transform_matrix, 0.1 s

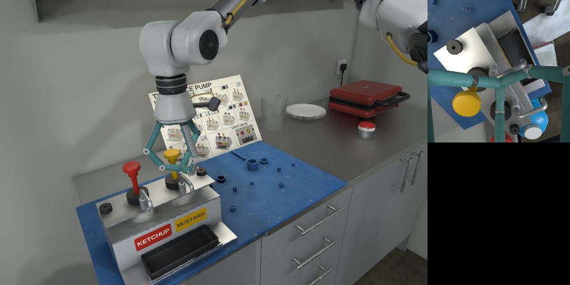R 461 -330 184, 0 0 -100, 46 89 0, 0, tips 0 -2 165, 5 4 166, -3 4 166. Base. Camera 381 203 525, 1 -90 -43, -100 2 -6
matrix: -0.886 0.464 -0.004 0.461 0.464 0.886 0.000 -0.330 0.004 -0.002 -1.000 0.184; gripper: 0.000; thumb: 0.000 -0.002 0.165; index: 0.005 0.004 0.166; middle: -0.003 0.004 0.166
base: 0.000 0.000 0.000

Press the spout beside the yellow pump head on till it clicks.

matrix: -0.886 0.464 -0.005 0.461 0.464 0.886 0.000 -0.330 0.005 -0.003 -1.000 0.185; gripper: 0.005; thumb: 0.000 0.007 0.160; index: -0.006 -0.003 0.159; middle: 0.007 -0.003 0.159
